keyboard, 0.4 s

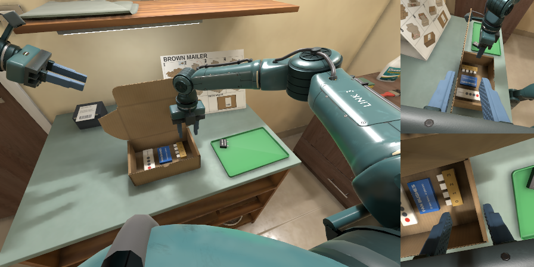R -45 440 445, -2 100 1, 95 2 30, 47. L -326 221 420, 78 57 25, 31 0 -95, 37. Base. Head -18 45. Camera 563, 0 71 71, 100 0 0

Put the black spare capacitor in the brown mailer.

R> d102 f16 w14 e14
